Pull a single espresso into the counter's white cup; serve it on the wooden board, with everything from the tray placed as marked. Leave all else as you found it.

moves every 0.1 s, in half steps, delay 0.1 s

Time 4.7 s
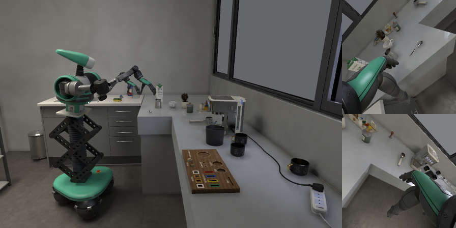C514 R451573711500600500600500494096t515488623i521606624m504606625r487607622l472604602e376551648 L400591826500600500400500507096t515512623i521394624m504394625r487393622l472396602e314599835

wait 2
R499500501503500500500
R497504505505498503500
R494508508510496505500e499502493
R491508511514496506500e498500489
R486510515519496510500e497502484
R482510519523496511500e495506483
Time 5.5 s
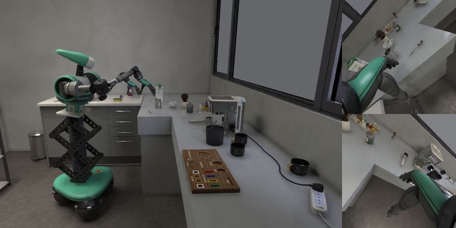C514 R450574713497600506600503496096t515488623i521606624m504606625r487607622l472604602e375551647 L400591826500600500400500507096t515512623i521394624m504394625r487393622l472396602e314599835

R479512521528496513500e494508478
R476508524532496515500e494506478
R473510527536494519500e492510473
R469502528541496522500e490508471
R466498528545498524500e489512467
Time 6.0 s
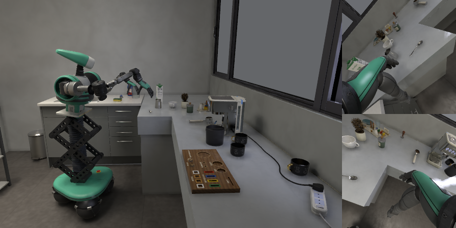C514 R443577721482592534598518504096t515488623i521606624m504606625r487607622l472604602e373554640 L400591826500600500400500507096t515512623i521394624m504394625r487393622l472396602e314599835

R464484529550500525500e488510468
R462480526552502528500e485516465
R462466523558506532500e482512459
R465460518560508535500e481512458
R472448511562512539500e480512459
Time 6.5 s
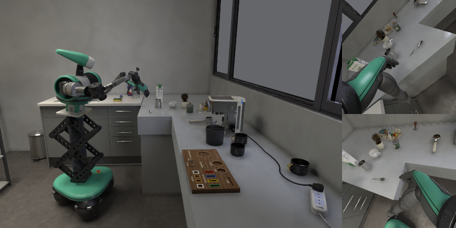C514 R433571729465565568593536513096t515488623i521606624m504606625r487607622l472604602e370556632 L400591826500600500400500507096t515512623i521394624m504394625r487393622l472396602e314599835

R479438503564514542500e475512460
R485432492567518548500e474514459
R496426477568522549500e470514457
R509428462569524553500e470514457
R523426447569528556500e468512459
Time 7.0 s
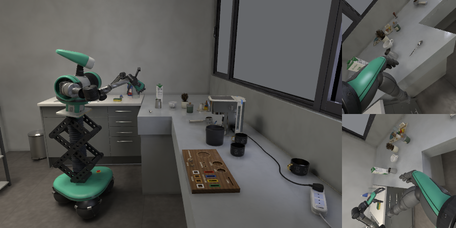C514 R428553729464503593577557528096t515488623i521606624m504606625r487607622l472604602e364559622 L400591826500600500400500507096t515512623i521394624m504394625r487393622l472396602e314599835

R534436432569530562500e466514458
R543436419569532565500e461510460
R549442408569532565500e461506462
R551450398566534565500e458504462
R554468390564534566500e461500465
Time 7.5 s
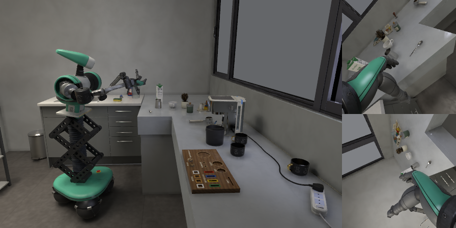C514 R441532708513434574550569552096t515488623i521606624m504606625r487607622l472604602e352561609 L400591826500600500400500507096t515512623i521394624m504394625r487393622l472396602e314599835

R552486384564534569500e459498467
R548510382562532573500e459500469
R538532386559530576500e454500469
R526554391557530575500e458496474
R514570399555530577500e455498473
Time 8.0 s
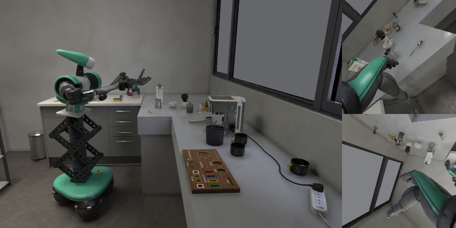C514 R455534676573436523527558577096t515488623i521606624m504606625r487607622l472604602e341560601 L400591826500600500400500507096t515512623i521394624m504394625r487393622l472396602e314599835

R499586412552526577500e455500476
R484594425551522578500e453498478 L500498500
R467596433548522578500e456494481
R451594439544522576500e449494479
R437588433543524575500e444494480
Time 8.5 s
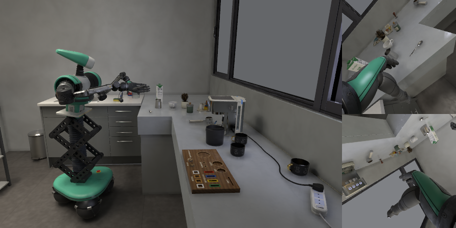C514 R454556656599490488515535592096t515488623i521606624m504606625r487607622l472604602e332560597 L400591826500600500400500507096t515512623i521394624m504394625r487393622l472396602e314599835

R426584414541528573500
R410588387538534573500
R395580374537538571500
R382568383534536569500
R377550401532534563500
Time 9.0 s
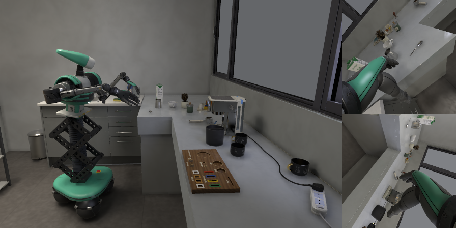C514 R432582631577557472525513596096t515488623i521606624m504606625r487607622l472604602e313557592 L400591826500600500400500507096t515512623i521394624m504394625r487393622l472396602e314599835

R377534422532530557500e420474504
R381518442530526551500e426468507
R389504457527522545500e437464511
R397496469523518541500
R409486476524516535500
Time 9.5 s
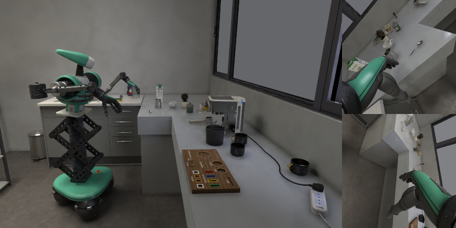C514 R396591612530593481546503589096t515488623i521606624m504606625r487607622l472604602e289549593 L399591826500600500400500507096t515512623i521394624m504394625r487393622l472396602e314599835

R419482484521514530500e457470515
R430482490518512527500
R441480494514510522500
R453482496513508518500e478482512
R463484498509504513500e482482510
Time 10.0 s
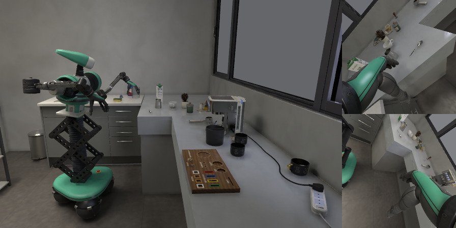C514 R376587610506600496554500584096t515488623i521606624m504606625r487607622l472604602e280543597 L399591826500600500400500507096t515512623i521394624m504394625r487393622l472396602e314599835

R476488500507502510500e490488507
R484492501
R492496500503502503500
hold
R501500499
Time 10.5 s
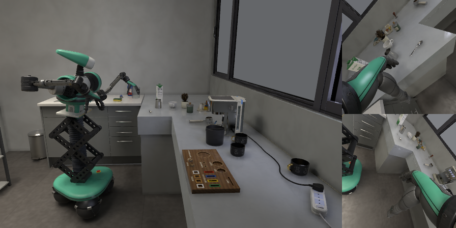C514 R371585610500600500556500583096t515488623i521606624m504606625r487607622l472604602e278541598 L400591826500600500400500507096t515512623i521394624m504394625r487393622l472396602e314599835

hold
hold
hold
hold
B502497500
B505493501
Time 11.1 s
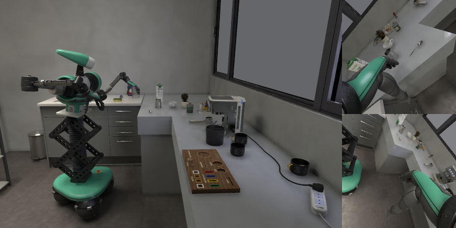C514 R371585610500600500556500583096t515488623i521606624m504606625r487607622l472604602e278541598 L400591826500600500400500507096t515512623i521394624m504394625r487393622l472396602e314599835

B509488502
B512484503
B516479503
B519475503
B522471504
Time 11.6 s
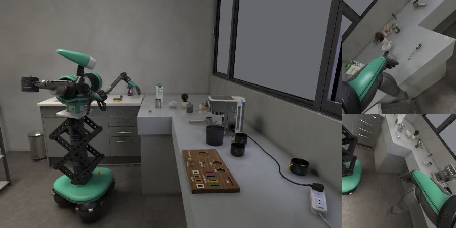C514 R378585601500600500555500583096t515488623i521606624m504606625r487607622l472604602e286541588 L405591817500600500400500506096t515512623i521394624m504394625r487393622l472396602e319599825

B524467505
B527463505
B530460505
B533457506
B535453507
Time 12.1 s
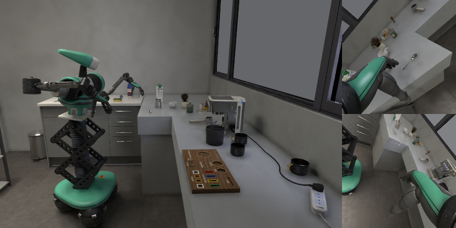C514 R392585585500600500554500584096t515488623i521606624m504606625r487607622l472604602e297541572 L415591801500600500400500504096t515512623i521394624m504394625r487393622l472396602e328599810

B538450507
B540448507
B541446508
B542443508
B544441509
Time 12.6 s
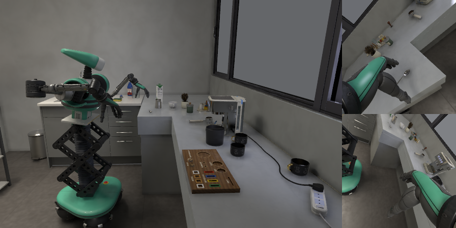C514 R417585557500600500551500586096t515488623i521606624m504606625r487607622l472604602e324541539 L433591774500600500400500501096t515512623i521394624m504394625r487393622l472396602e347599778

B546440509
B547439509
B547438508
B547437508
B547437509
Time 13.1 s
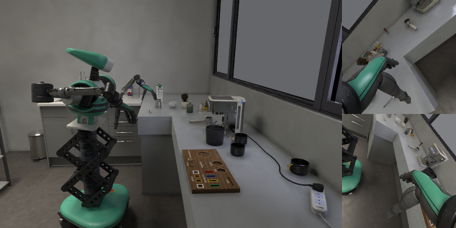C514 R444585527500600500549500587096t515488623i521606624m504606625r487607622l472604602e352541507 L453591745500600500400500498096t515512623i521394624m504394625r487393622l472396602e367599746

B547438509
B546439509
B546439509
B545440509
B544441508
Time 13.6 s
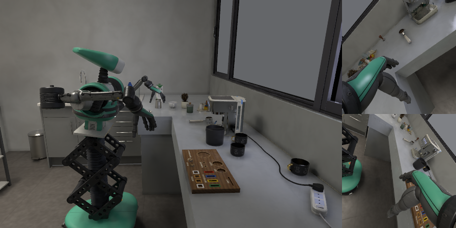C514 R469585501500600500546500589096t515488623i521606624m504606625r487607622l472604602e375541482 L472591719500600500400500495096t515512623i521394624m504394625r487393622l472396602e384599721

B543444508
B541446508
B539448507
B537450507
B535454506
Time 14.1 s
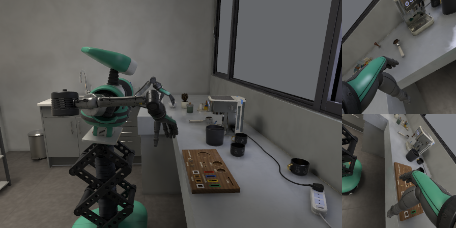C514 R497585474500600500543500590096t515488623i521606624m504606625r487607622l472604602e406541449 L494591692500600500400500492096t515512623i521394624m504394625r487393622l472396602e407599688

B532457506
B530460505
B527464506
B524468505
B521472504
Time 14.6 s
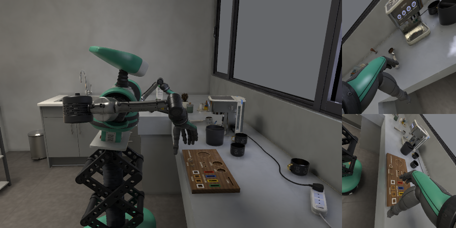C514 R516585457500600500542500591096t515488623i521606624m504606625r487607622l472604602e426541430 L508591675500600500400500490096t515512623i521394624m504394625r487393622l472396602e421599670

B518476503
B515480503
B511485502
B508489501
B505494501
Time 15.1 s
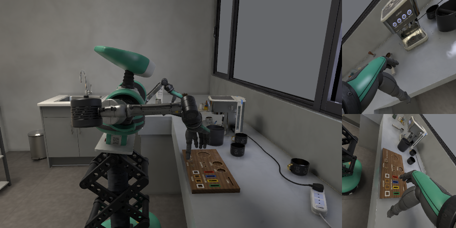C514 R525585449500600500541500591096t515488623i521606624m504606625r487607622l472604602e435541421 L515591667500600500401500489096t515512623i521394624m504394625r487393622l472396602e429599661

hold
hold
hold
hold
hold
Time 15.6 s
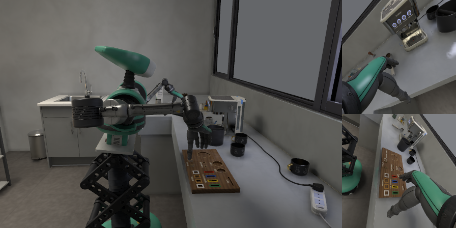C514 R525585449500600500541500591096t515488623i521606624m504606625r487607622l472604602e435541421 L515591667500600500401500489096t515512623i521394624m504394625r487393622l472396602e429599660

hold
hold
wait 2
Li501500500r500505501
Lm501500500r500528499l501515506
Li502500500m502500500r501560478l505546502
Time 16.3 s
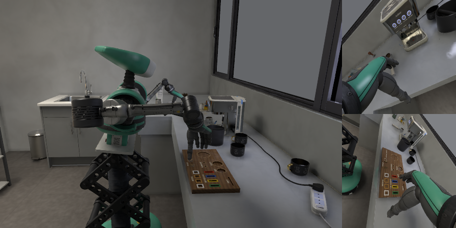C514 R525585449500600500541500591096t515488623i521606624m504606625r487607622l472604602e435541421 L515591667500600500401500489096t515512623i522394624m504394625r487396622l472396602e429599660

Lr502559452l507563478
Lr504534447l506547454
Lr502508466l504519457
Ll500500479
Ll500498494
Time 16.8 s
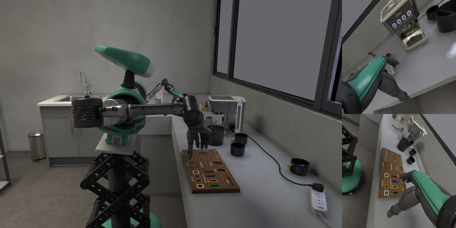C514 R525585449500600500541500591096t515488623i521606624m504606625r487607622l472604602e435541421 L515591667500600500401500489096t515512623i523394624m506394625r490460569l479462567e429599660

L503498503500498500500t500496501i501507501m500504500l500500497
L508496506499492499500t500490501i501513501m500510500l501500498
L515496514497482497500t500489501i500514501m500512500
L524504521496472496500t500487500i500512500m500512500
L532514527496466493500t500488500i500511500m500512500
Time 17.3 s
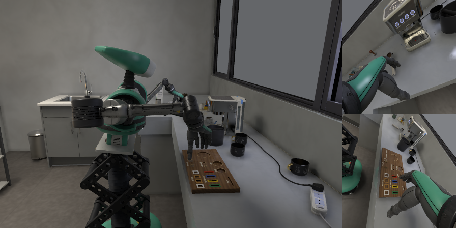C514 R525585449500600500541500591096t515488623i521606624m504606625r487607622l472604602e435541421 L517591668501600499402501480080t515502624i524408626m506405625r490460566l479461560e430598661

L535522530495462491500t500487500i500511500m500512500
L534524529495460491500t500487500i500511500m500512500
L534524529493462493500t500490500i500505500m500511500
L534524529495462494500t500497500i500504500m500505500
L534524529496462493500t500498500m500503500
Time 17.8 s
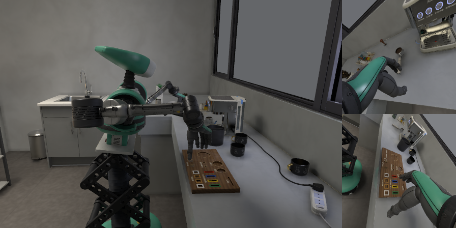C514 R525585449500600500541500591096t515488623i521606624m504606625r487607622l472604602e435541421 L527596676509599495414505449046t515484624i524423626m506423625r490460566l479461560e433599661

L534524529496460493500t500498500i500503500m500502500
L535524527495462491500t499500500i500501500m500501500
L535524527495462491500t500498500i500501500m500501500
L534524529495462491500t500499500i500499500
L534524529495462494500e528494504
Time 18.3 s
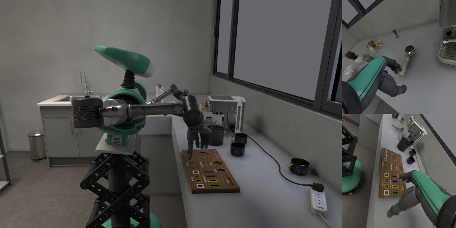C514 R525585449500600500541500591096t515488623i521606624m504606625r487607622l472604602e435541421 L536603683517598494437507422043t515483624i524425626m506425625r490460566l479461560e438599661

L535524527495462494500
L534522529496460493500
L534524529495460491500
L535524527495462491500
L535524527495462491500
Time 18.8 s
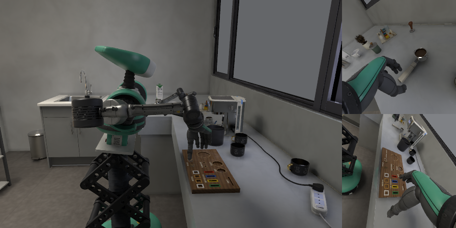C514 R525585449500600500541500591096t515488623i521606624m504606625r487607622l472604602e435541421 L545609691525597496469505405042t515482624i524424626m506425625r490460566l479461560e448599660

L535524527495462494500
L534526529495462494500
L531526526496466493500
L524528518497474494500
L515524511499482496500
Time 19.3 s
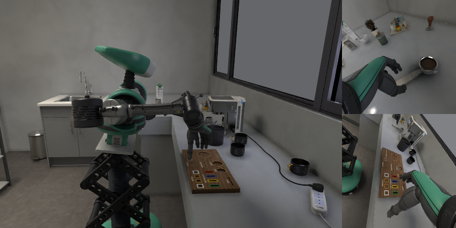C514 R525585449500600500541500591096t515488623i521606624m504606625r487607622l472604602e435541421 L554616698531595501500501400042t515482624i524424626m506425625r490460566l479461560e461601656

L507514505
L501504501
L499498501500500500500
hold
L500500500
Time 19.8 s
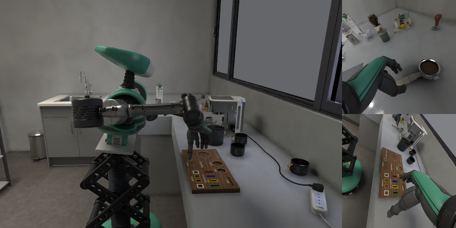C514 R525585449500600500541500591096t515488623i521606624m504606625r487607622l472604602e435541421 L556618699532595502506500400042t515482624i524424626m506425625r490460566l479461560e462601655

L500506500
L500510500
L500512500
L500512500500498500500
L500512500
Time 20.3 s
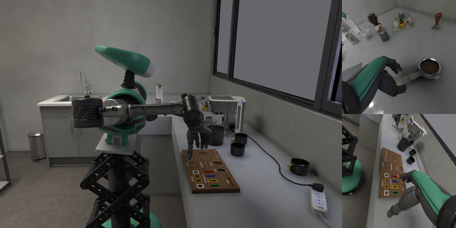C514 R525585449500600500541500591096t515488623i521606624m504606625r487607622l472604602e435541421 L556620699532595502506500400042t515482624i524424626m506425625r490460566l479461560e462602654

L499510499
L499510499
L500510500
L500510500
L501510499
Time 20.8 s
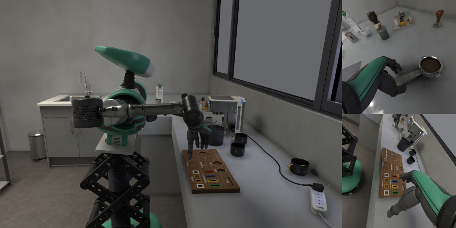C514 R525585449500600500541500591096t515488623i521606624m504606625r487607622l472604602e435541421 L556623699532595502507500400042t515482624i524424626m506425625r490460566l479461560e461602654

L501508499e497498503
L500508500
L499508501
L500510500
L500510500
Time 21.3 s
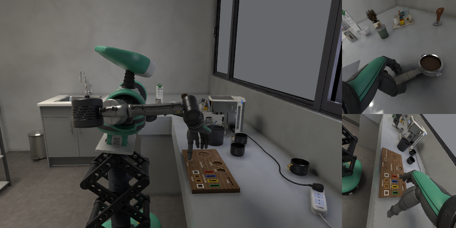C514 R525585449500600500541500591096t515488623i521606624m504606625r487607622l472604602e435541421 L556626699532595502507500400042t515482624i524424626m506425625r490460566l479461560e461603654

L500510500
L500510500
L499510499
L499510499
L500498500
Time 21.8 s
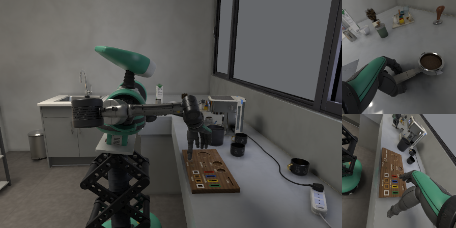C514 R525585449500600500541500591096t515488623i521606624m504606625r487607622l472604602e435541421 L556628699533594503507500400042t515482624i524424626m506425625r490460566l479461560e460603653

L500498500
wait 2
Lm501499500
hold
Lt500495500i500506500m500505500
Lm500505500
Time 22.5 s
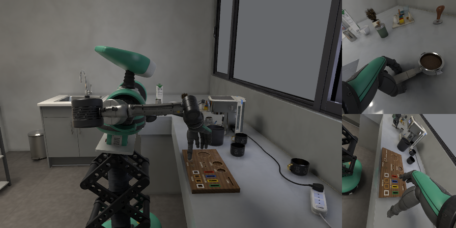C514 R525585449500600500541500591096t515488623i521606624m504606625r487607622l472604602e435541421 L556627699532595502507500400042t515482624i524425626m507424625r490460566l479461560e461603653

Lt500495500i500506500m500505500
Lt500496500i500506500m500505500
Lt500496500i500506500m500505500
Lt500496500i500506500m500505500
Lt500496500i500506500m500505500
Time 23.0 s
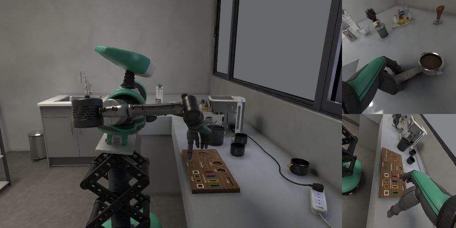C514 R525585449500600500541500591096t515488623i521606624m504606625r487607622l472604602e435541421 L556627699532595502507500400026t515475624i524435626m506433625r490460566l479461560e461603653

Lt500495500i500506500m500505500
Lt500495500i500502500m500505500
Lt500500499m500505500
Lt501488497i499508498m500505498r500500499l500500499
Lt502476492i498514495m499510495r500500497l500500497
Lt504465486i497518493m499514492
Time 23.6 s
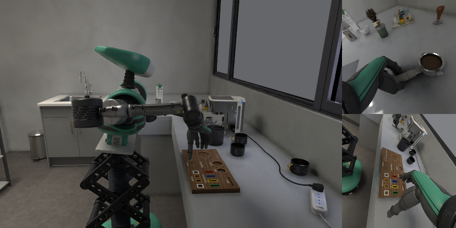C514 R525585449500600500541500591096t515488623i521606624m504606625r487607622l472604602e435541421 L556627699532595502507500400018t515473624i524440626m507439626r490460566l479461559e461603653

Lr500500497l501500497
Li496517493m499514493r500500497l501499498
Lr500500497l501499498
Lr500500497l500500498
hold
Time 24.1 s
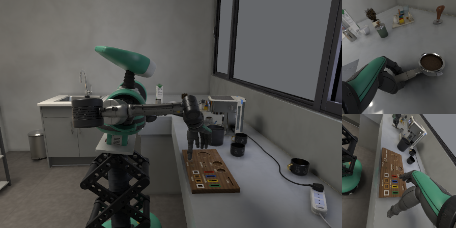C514 R525585449500600500541500591096t515488623i521606624m504606625r487607622l472604602e435541421 L556627699532595502507500400016t514471624i523440626m507439625r490460561l479460555e461603653

L499496501i498518493r500500497l500500498
L497486500500500494500
L497474500499500487500
L497460500501500480500r499499499l500499498
L497450500501500475500
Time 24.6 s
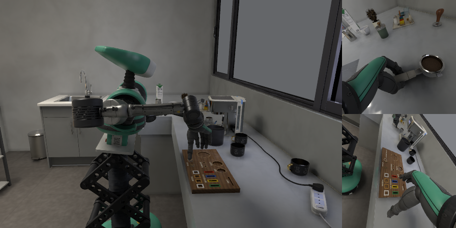C514 R525585449500600500541500591096t515488623i521606624m504606625r487607622l472604602e435541421 L556624699538593502507500400016t514470624i525440626m506439625r491460558l479460553e458604654

L496442498503500470500
L495436497501500475500r500499499l500499499
L496430496501502483500
L495438488499510490500
L493458474499524496500t506467486r500498499
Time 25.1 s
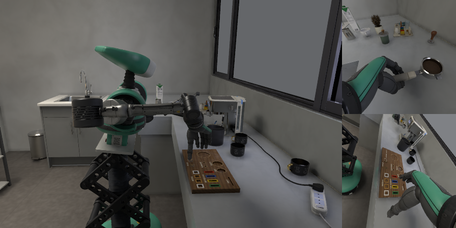C514 R525585449500600500541500591096t515488623i521606624m504606625r487607622l472604602e435541421 L555609698554584503506500400016t514471624i525440626m506439625r490459557l478458551e454604655

L489482461499534499500e464498511
L490492456499540499500
L490498453497540500500
L490500453497540500500
L490502453497540500500
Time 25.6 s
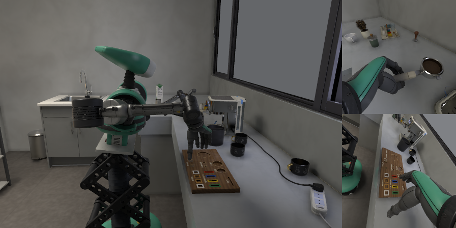C514 R525585449500600500541500591096t515488623i521606624m504606625r487607622l472604602e435541421 L553606689553584487478499402016t514471624i525440626m506440625r490457556l478458551e446604657

L488502454497542500500
L490500453496542498500
L490500456496540498500
L491500454497538500500
L493500456497536500500
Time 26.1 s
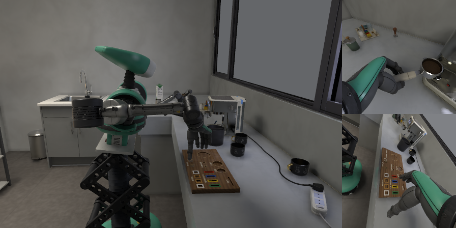C514 R525585449500600500541500591096t515488623i521606624m504606625r487607622l472604602e435541421 L551606676544584467444497417016t514471624i525440626m506440625r490457556l478458551e440605657

L495498459499532499500
L498500462499522499500t507467486i496519492
L499500469497514500500
hold
hold
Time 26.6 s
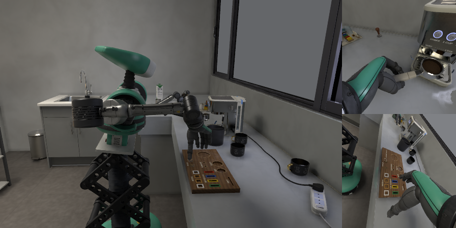C514 R525585449500600500541500591096t515488623i521606624m504606625r487607622l472604602e435541421 L549607664534584457426496433016t515471624i525440626m506440625r490457556l478458550e439605656

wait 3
L499496499
hold
L500496500
L499496501
hold
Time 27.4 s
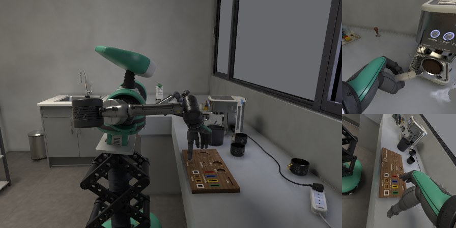C514 R525585449500600500541500591096t515488623i521606624m504606625r487607622l472604602e435541421 L549607664534584457426496433016t515471624i525440626m506440625r490457556l478458550e439605656

L500496500
L510498496499498499500
L522498494500494500500
L533498492500492500500
L542498490500494500500t508467487i495520492m499513494
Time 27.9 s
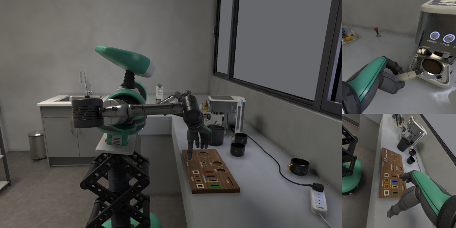C514 R525585449500600500541500591096t515488623i521606624m504606625r487607622l472604602e435541421 L552607664535584458427496431016t515471624i525440626m506440625r490457556l478458550e441605657

L546498488
L547496490499498499500
L547496490
L544494490
L535490491t501467486i497522491m500509496
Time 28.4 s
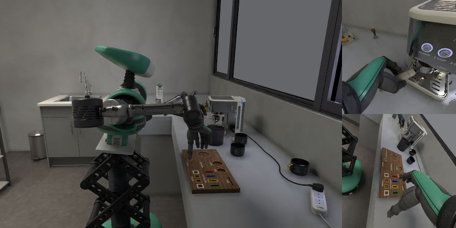C514 R525585449500600500541500591096t515488623i521606624m504606625r487607622l472604602e435541421 L566607661535584458429495430015t521471625i523438626m506443624r490457556l478458550e453603656

L522484494497498497500
L510486499
L503492500500500497500t498467486m500508496
hold
hold
